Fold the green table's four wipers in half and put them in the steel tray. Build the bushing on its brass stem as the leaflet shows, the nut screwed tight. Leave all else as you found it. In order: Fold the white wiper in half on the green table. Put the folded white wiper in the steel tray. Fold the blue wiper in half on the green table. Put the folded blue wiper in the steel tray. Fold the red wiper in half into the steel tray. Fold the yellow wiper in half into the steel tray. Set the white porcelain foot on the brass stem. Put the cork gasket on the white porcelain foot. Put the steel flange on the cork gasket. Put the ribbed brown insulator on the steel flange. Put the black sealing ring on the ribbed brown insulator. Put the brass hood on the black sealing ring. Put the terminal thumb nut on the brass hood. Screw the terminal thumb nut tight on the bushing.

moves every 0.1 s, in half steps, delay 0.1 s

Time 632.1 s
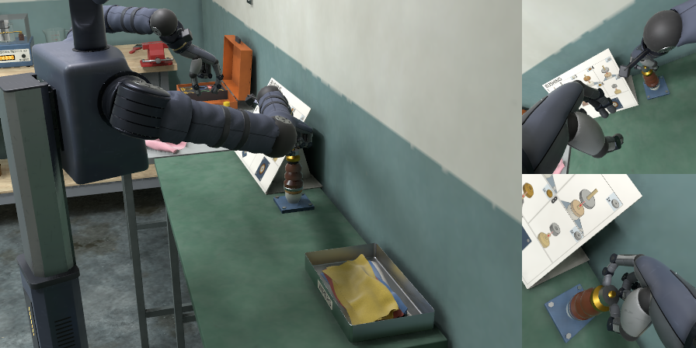C522 R522664709500600501573499568007t504531607i530563608m506544575r490540567l479539560e508616610 L461613708502600496415500448033t516478625i524429626m506429626r490460566l478461559e376570749

Rt509501498i493497498
Rt509501498i493496498
Rt508502497i494495497
Rt507502497
Rt503496499i498500499
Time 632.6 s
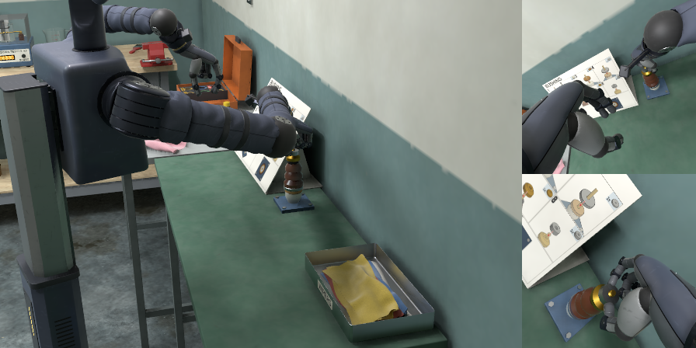C522 R522664708500600501573499568013t514529607i520568608m506544575r490540567l479539560e508616610 L461613708502600496415500448033t516478625i524429626m506429626r490460566l478461559e376570749

Rt501495499i499504500
Rt500495500i500505500
Rt496497500i503504500
Rt490500500i509500500
Rt486503500i514496500
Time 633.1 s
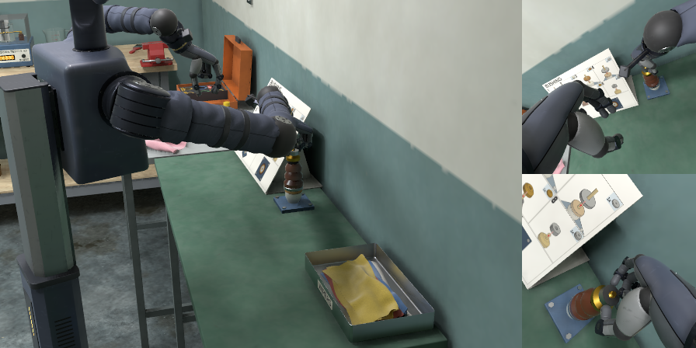C522 R522664709500600501573499568021t516522606i518572607m506544575r490540567l479539560e508616610 L461613708502600496415500448033t516478625i524429626m506429626r490460566l478461559e376570749

Rt487505500i512494500
Rt493506500i506494500
Rt500507499i500493499
Rt504508499i496492498
Rt506506499i496493498
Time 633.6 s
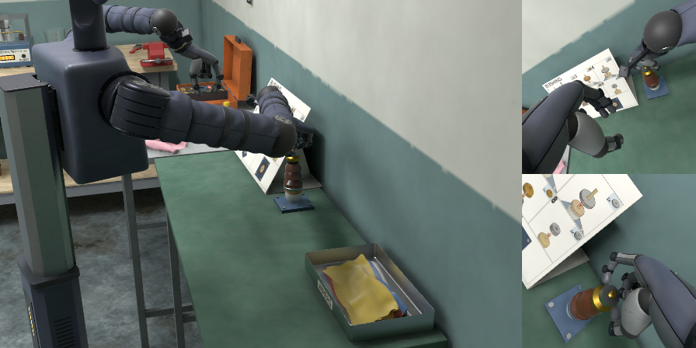C522 R522664709500600501573499568011t501529606i532565607m506544575r490540567l479539560e508616610 L461613708502600496415500448033t516478625i524429626m506429626r490460566l478461559e376570749

hold
Rt505503500i496497499
Rt507502499i495498498
Rt508501499i494498498
Rt509501498i493497498
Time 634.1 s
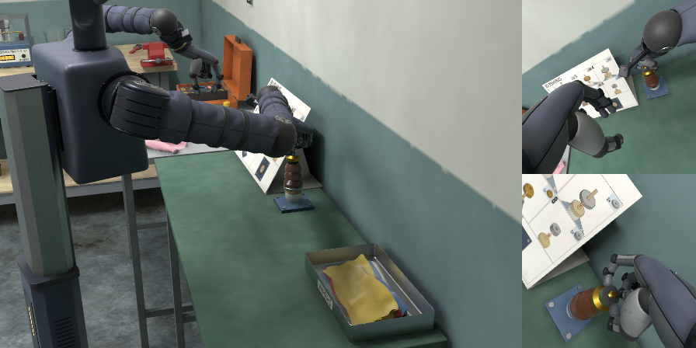C522 R522664709500600501573499568008t505531607i529564608m506544575r490540567l479539560e508616610 L461613708502600496415500448033t516478625i524429626m506429626r490460566l478461559e376570749

R501502502t509501498i493496498
Rt509501497i494495497
Rt507502497i495494497
Rt503496499i496500499
Rt502496500i498502500
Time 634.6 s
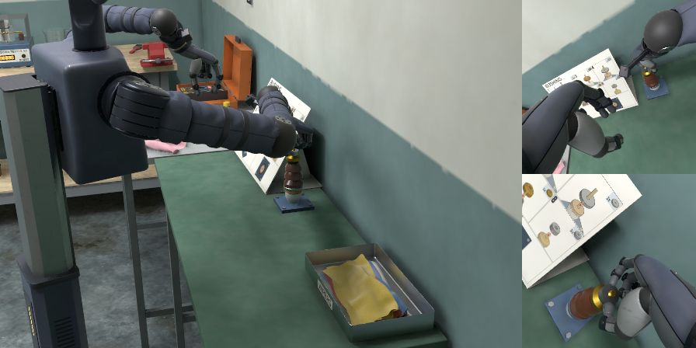C522 R522664708500600501573499568013t515528607i519568608m506544575r490540567l479539560e508616610 L461613708502600496415500448033t516478625i524429626m506429626r490460566l478461559e376570749

Rt501495500i499505500
Rt499497500i502504500
Rt493499500i507502500
Rt487501500i512498500
Rt485504500i513495500
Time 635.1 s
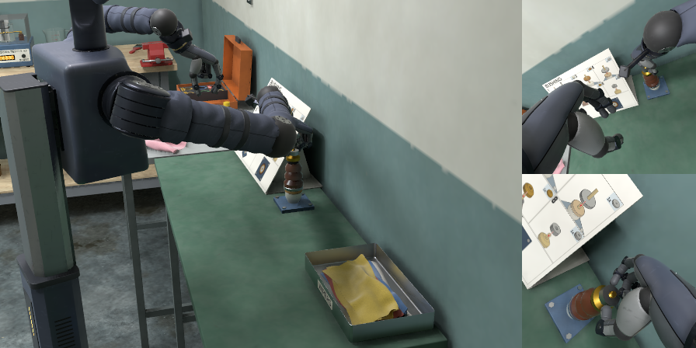C522 R522664709500600501573499568020t514523607i520572608m506544575r490540567l479539560e508616610 L461613708502600496415500448033t516478625i524429626m506429626r490460566l478461559e376570749

Rt490505500i509494500
Rt497507499i502493499
Rt503508499i497492499
Rt506508499i496492498
Rt506505499i497495498
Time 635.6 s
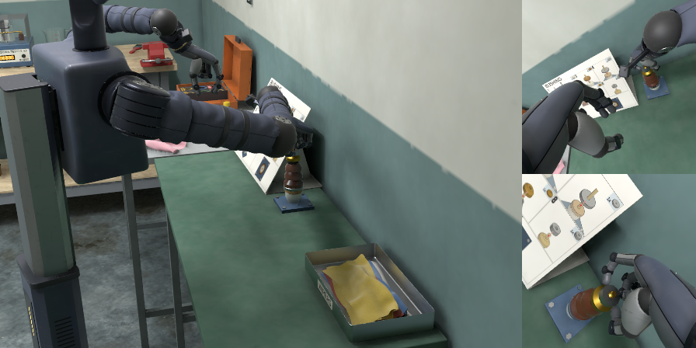C522 R522664709500600501573499568009t502530606i531563607m506544575r490540567l479539560e508616610 L461613708502600496415500448033t516478625i524429626m506429626r490460566l478461559e376570749

Rt506503499i497497498
Rt506502499i495497498
Rt507502499i494498498
Rt508501498i493497498
Rt509501498i493497498
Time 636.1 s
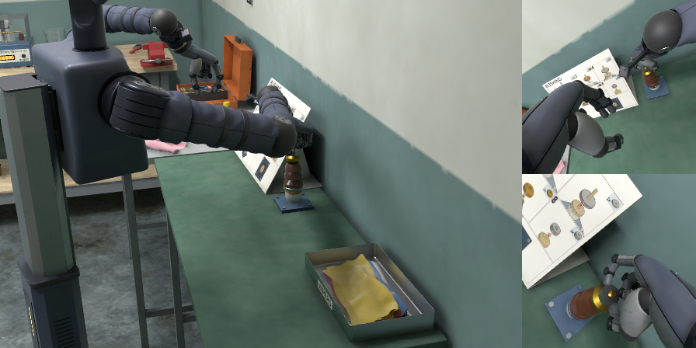C522 R522664709500600501573499568008t505531607i528565608m506544575r490540567l479539560e508616610 L461613708502600496415500448033t516478625i524429626m506429626r490460566l478461559e376570749

Rt509501497i493495497
R501502502t508502497i494495497
Rt507502497
Rt503496499i498501499
Rt502495500i500504500
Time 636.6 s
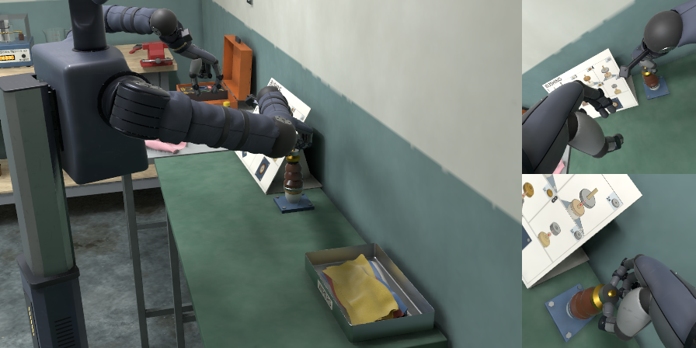C522 R522664708500600501573499568013t515528607i518568608m506544575r490540567l479539560e508616610 L461613708502600496415500448033t516478625i524429626m506429626r490460566l478461559e376570749

Rt500495500i501505500
Rt495497500i505503500
Rt489500500i510499500
Rt485503500i513495500
Rt487505500i511495500
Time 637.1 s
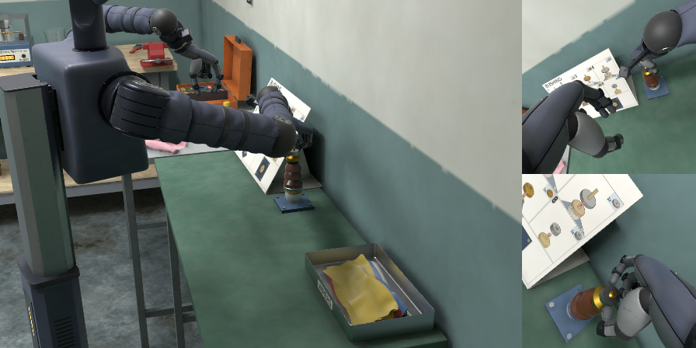C522 R522664709500600501573499568021t512522606i522572608m506544575r490540567l479539560e508616610 L461613708502600496415500448033t516478625i524429626m506429626r490460566l478461559e376570749

Rt494506500i505494500
Rt501508499i499493499
Rt505509499i495491498
Rt506506499
Ri497496499
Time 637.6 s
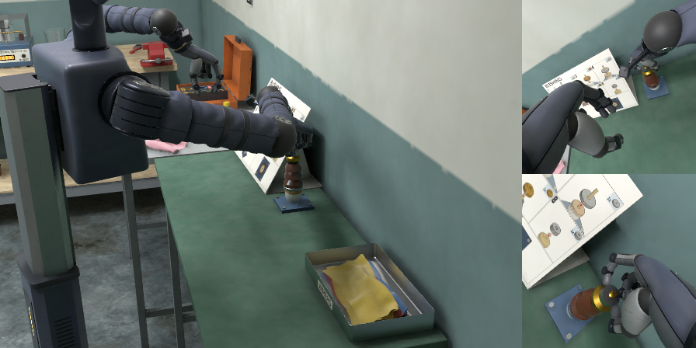C522 R522664709500600501573499568007t502531606i530562607m506544575r490540567l479539560e508616610 L461613708502600496415500448033t516478625i524429626m506429626r490460566l478461559e376570749

Rt506502499i496497498
Rt507502499i495498498
Rt508501498i494498498
Rt509501498i493497498
Rt509501497i493496497
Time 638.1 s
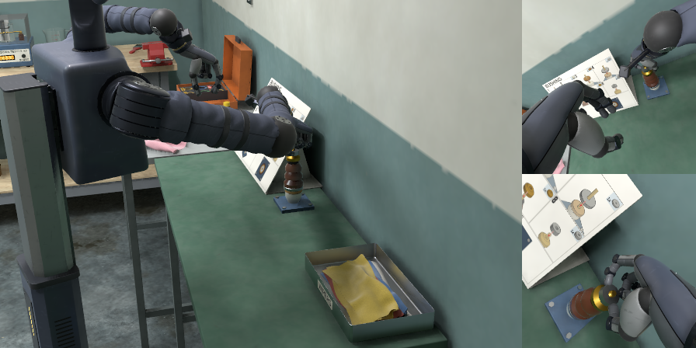C522 R522664709500600501573499568009t507531607i527566608m506544575r490540567l479539560e508616610 L461613708502600496415500448033t516478625i524429626m506429626r490460566l478461559e376570749

Rt509502497i494495497
Ri495494497
Rt503496499i497500499
Rt502495500i499503500
Rt501495500i500505500
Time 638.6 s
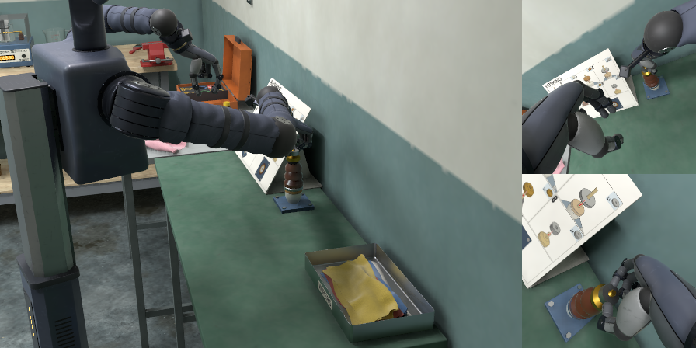C522 R522664708500600501573499568014t516527607i517568608m506544575r490540567l479539560e508616610 L461613708502600496415500448033t516478625i524429626m506429626r490460566l478461559e376570749

Rt498497500i503504500
Rt492499500i508501500
Rt486502500i513497500
Rt486504500i513494500
Rt491505500i507494500
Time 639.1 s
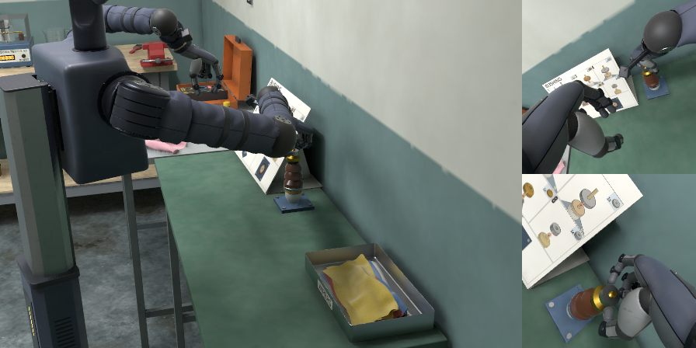C522 R522664709500600501573499568020t509523607i525572608m506544575r490540567l479539560e508616610 L461613708502600496415500448033t516478625i524429626m506429626r490460566l478461559e376570749

Rt499507499i501493499
Rt504509499i497492498
Rt505509499i495492498
Rt505504500i496495499
Rt505503499i496497499
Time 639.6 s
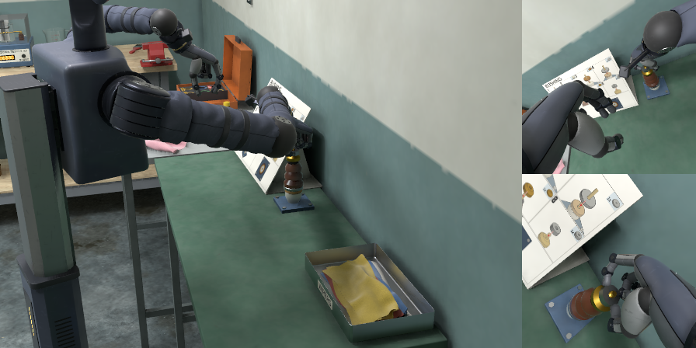C522 R522664709500600501573499568007t503532606i531562607m506544575r490540567l479539560e508616610 L461613708502600496415500448033t516478625i524429626m506429626r490460566l478461559e376570749

Rt506502498i495497498
Rt508502498i495498498
Rt509501498i494498498
Rt509501498i493497498
Rt509501497i493495497
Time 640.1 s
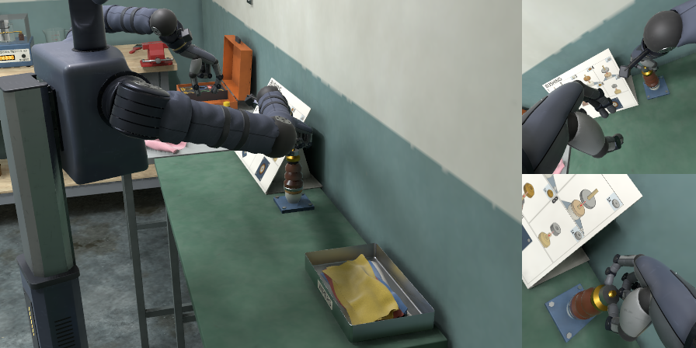C522 R522664708500600501573499568010t508531607i526566608m506544575r490540567l479539560e508616610 L461613708502600496415500448033t516478625i524429626m506429626r490460566l478461559e376570749

Rt508502497i494494497
Rt507502497
Rt503496499i498502499
R501500502498500501500t502495500i499505500
Rt500495500i501505500
